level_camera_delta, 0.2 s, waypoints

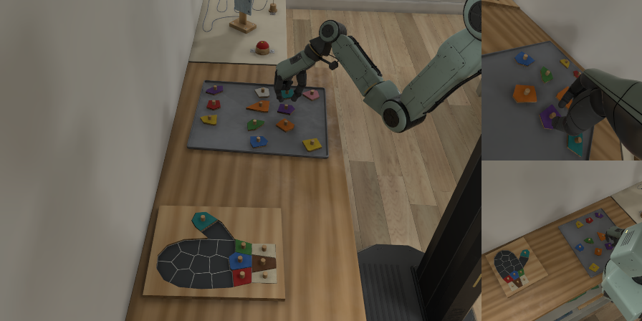R 169 987 1325, -3 100 0, -99 -3 -10, 11, tips 19 35 149, 20 78 150, 8 53 89, -13 49 79. Base. Camera 1046, 1 70 72, 100 -1 0

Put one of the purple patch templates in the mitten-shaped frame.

R497512500500500500492t500506500i501494500m500500500r500500500 B500500500
